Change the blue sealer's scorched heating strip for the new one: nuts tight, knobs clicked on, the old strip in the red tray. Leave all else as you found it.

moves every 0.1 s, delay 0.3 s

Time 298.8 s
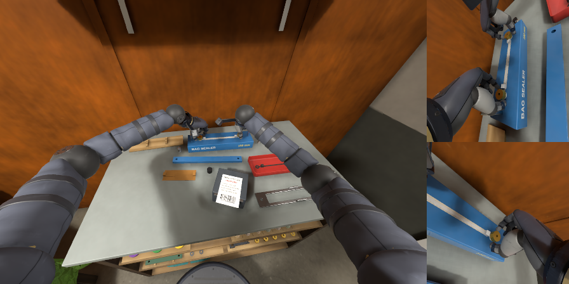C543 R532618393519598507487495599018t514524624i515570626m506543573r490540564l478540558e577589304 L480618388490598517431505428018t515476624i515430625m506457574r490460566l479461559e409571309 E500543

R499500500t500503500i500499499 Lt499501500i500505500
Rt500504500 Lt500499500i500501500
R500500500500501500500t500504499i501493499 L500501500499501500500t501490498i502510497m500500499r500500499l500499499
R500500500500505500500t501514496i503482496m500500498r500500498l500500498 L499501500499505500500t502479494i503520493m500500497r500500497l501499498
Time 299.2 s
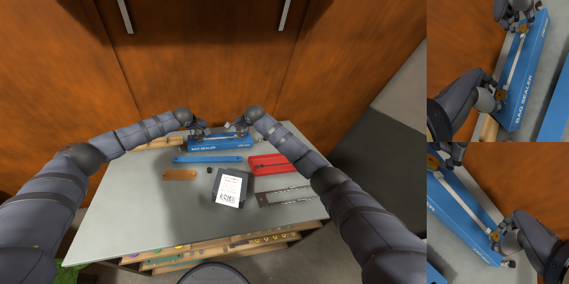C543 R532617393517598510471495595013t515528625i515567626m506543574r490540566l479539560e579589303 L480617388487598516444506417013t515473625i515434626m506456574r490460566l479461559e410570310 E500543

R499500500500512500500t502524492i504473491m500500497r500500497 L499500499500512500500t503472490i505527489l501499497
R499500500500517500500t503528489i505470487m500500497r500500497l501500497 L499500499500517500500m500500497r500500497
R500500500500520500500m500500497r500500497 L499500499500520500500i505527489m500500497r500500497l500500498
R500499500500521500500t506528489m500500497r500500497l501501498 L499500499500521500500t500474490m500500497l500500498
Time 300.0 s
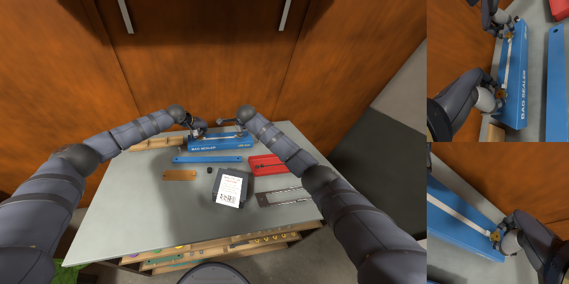C543 R532618393519598504505495600009t510530624i517564625m506543569r490540561l479540556e570589305 L480617388492598518419505441009t520470624i515435625m507456568r491460561l479460555e408571309 E500543

Rt501502500i499499500m500500501r500500501l500500501 Lt499499500i500502500m500500501r500500501l500500501
Rt501499500i499502500m500500502 L501500498t499501500i500499500
Rt501497500i499502500 Lt499502500i500498500
Rt501496500i500502500 Lt499503500i500497500
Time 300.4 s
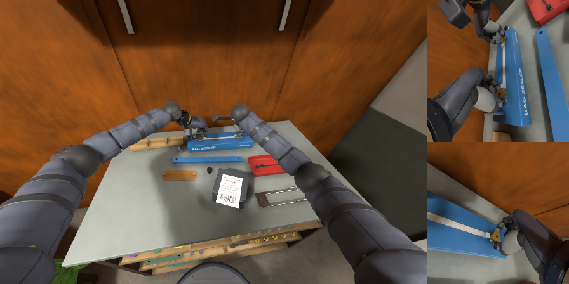C543 R532617393519598503516494598009t509530624i519564626m506543566r490540559l479540554e569589306 L480617388495598519413505451009t521470624i515435626m507456566r490460558l479460553e408571309 E500543

Rt502493500i500506500m500500501r500500501l501500501 Lt498506500i500495500m500500502r500500502l500500501
Rt503494500i498506499m500500503r500500502l500500502 Lt496506500i500495499l500500502
Rt504497500m500500505l500500503 Lt496504500i500495499m500500502r500500502l500500503
Ri498501499r500500502l500500502 Lm500500505r500500502l500500502
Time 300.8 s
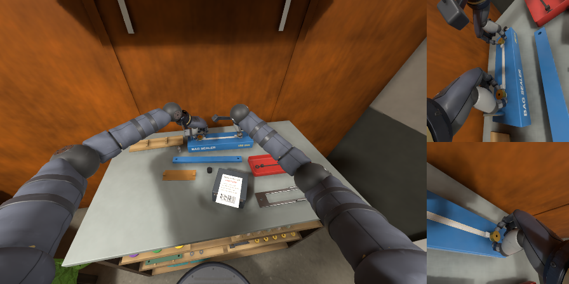C543 R532617393519598502517495598015t510526624i518568626m506543568r490540561l478540555e569589306 L480617387495598519413505451014t521473624i515432626m507456567r490460560l478460554e408571309 E500543

Rt502500500i499499500m500500503r500500502l500500502 L500494500t498500500i500500501r500500502l500500502
Rr500500502 L500483500r500500502
Rt501500500r500500502 L500473500t499496500i500504500m500500502r500500503l501501502
L499468499500499500500t499499500i500503499e497483502
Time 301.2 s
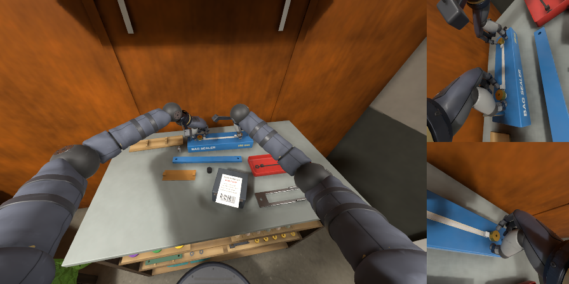C543 R532617393519598502517495598022t514522624i516573625m506543573r490540563l478540558e569589306 L480617387495598519413505451021t516478624i515426625m507456572r490460563l478460557e408571309 E500543

Rr500500501l501499501 L495471494499496499500t500490499i501511498m500500499r499500500l501500500e491483499
L488480486496490498500t500499500i500501500m499500500r499500500l500500501
R499495499 L483490480494486497500t501490498i501510498m500500498r500500499l500500499
R498484498500499500500t501507499i501493499m500500499l500500499 L480496478494485496500t500503501i499498501m500500501r500500501l500500501
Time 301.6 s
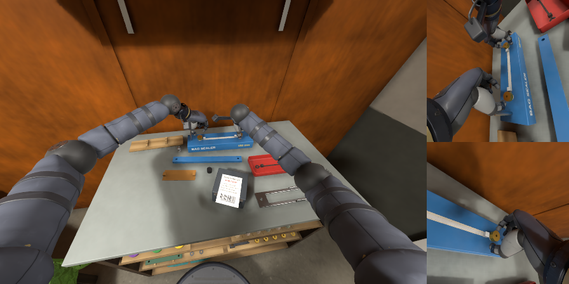C543 R532617393519598502517495598021t515521624i515572625m506543574r490540565l478540559e568589306 L480606387495598519414505450017t515476624i515430625m507456574r490460566l479461559e406565309 E500543

R493475494500499501500t500502500i499498500m500501500l500501500 L480500477494484496500t500494499i500505499m500500499r500500499l500500499
R486474487500499504500t501505499i500495499l500501500 L480502476494484496500t499505501i499495501m500500501r500500501l500500501
R476479478500498506500t501515497i501486497m500500498r500501498l500500498 L480504476494484495500
R468487469500497508500t500501500i500498500m500500501r499500500l500499500e500507497 L480506477494484495500
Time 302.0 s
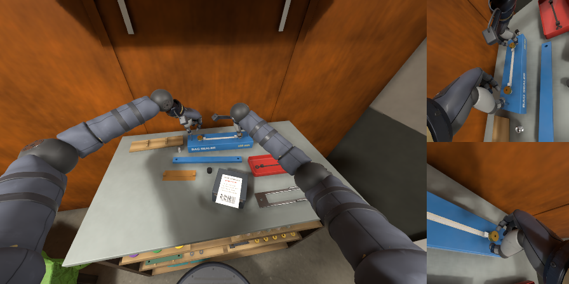C543 R531613392519598502516495599016t515525624i516569625m506543573r490540566l479539559e569587307 L472602378497599510426505433009t516470624i516436625m506457574r490460566l479461559e395564304 E500543

R463494464500496510500t500508498i501491498m500500499r500500499l500500499 L480507477495484495500
R462499463499496510500t499492502i499507502m500500502r500500501l500500501 L480508477495484495500
R461503463499496510500r500500501e495513494 L480509476495484494500
R461507463499497510500e498510495 L480510476496484493500
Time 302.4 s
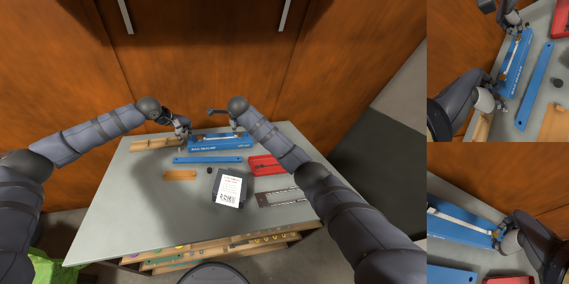C543 R519605382509600503513495599006t516532623i516562624m506543573r490540565l479539559e568590306 L464604368502600502445503417014t515474624i515432625m506457574r490460566l478461560e385565296 E500543

R461509463499497511500e499508495 L480511476497484494500e479501475
R461512463499496511500e498508495 L480512477497484494500
R462514464499496510500i500501500e494513493 L480514477497484493500
R463518464498497510500 L480516476497484493500
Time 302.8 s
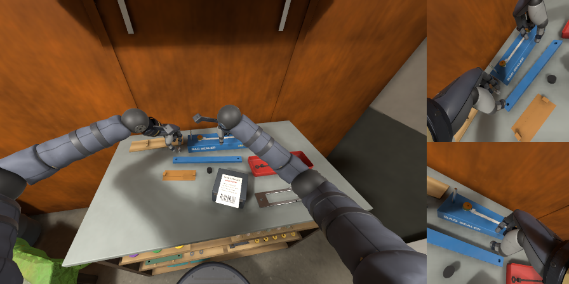C543 R502607366494600503508498600014t515526624i515567626m506544575r490540566l478539559e567595303 L455608358512599498467502406014t515474624i515432625m506457574r490460566l478461560e376567286 E500543

R465520467498497509500 L480518476498484493500
R469523471499497508500 L481521477499485493500
R476522477499498506500 L485522481499488495500
R487519487499499504500 L491518489499493497500
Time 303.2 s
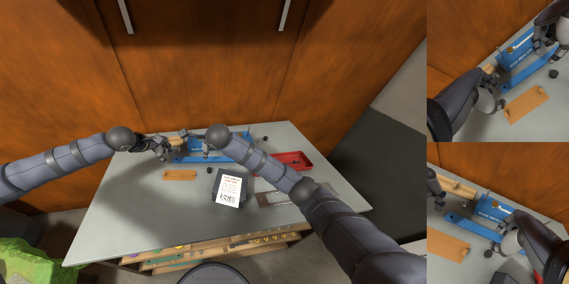C543 R485614350478598501503500600015t515525624i515567626m506544575r490540566l478539559e563603299 L446614347522597498491500400014t515474624i515432625m506457574r490460566l478461560e368568273 E500543

R495514495500499502500 L496513496499497499500
R499508499 L499508500
R500503500 L500503500500499500500
R500501499 L500501500
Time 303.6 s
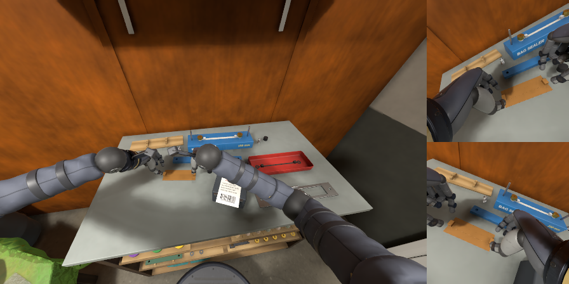C543 R476623342471596499500501600015t515525624i515568626m506544575r490540566l478539559e561609294 L441623341529596501506499400014t515474624i515432625m506457574r490460566l478461560e365569266 E500543

hold
R500500500
hold
hold
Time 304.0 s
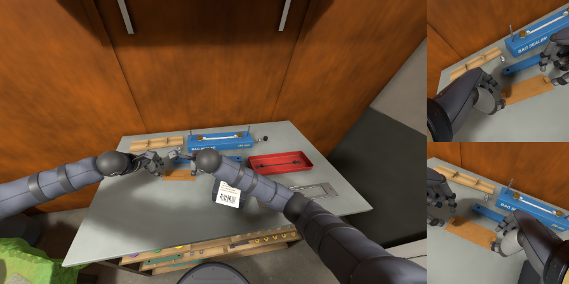C543 R475624342471596499500501600015t515525624i515568626m506544575r490540566l478539559e561609294 L441624341529596501507499400014t515474624i515432625m506457574r490460566l478461560e365570266 E500543

hold
Re505493506
Re513480515
Re517470521
Re516465522
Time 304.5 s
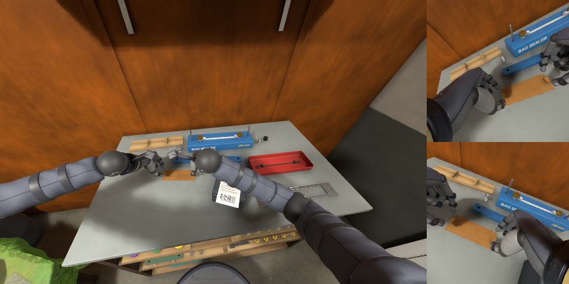C543 R475624342471596499500501600015t515525624i515568626m506544575r490540566l478539559e561608295 L441624341529596501507499400014t515474624i515432625m506457574r490460566l478461560e365570266 E500543

Re514464521
Re511462520
Re508461518
Re505460516
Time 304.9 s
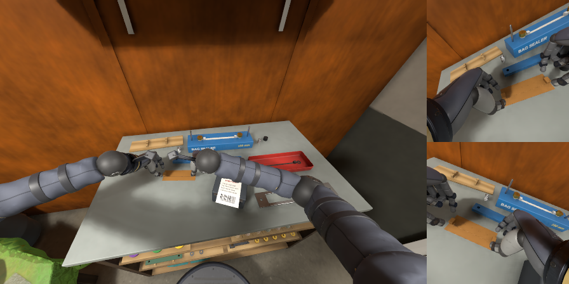C543 R475624342471596500500501600015t515525624i515568626m506544575r490540566l478539559e568594303 L441624341529596501507499400014t515474624i515432625m506457574r490460566l478461560e365570266 E500543

Re503459514
Re500457513
Re497457511
Re496469507
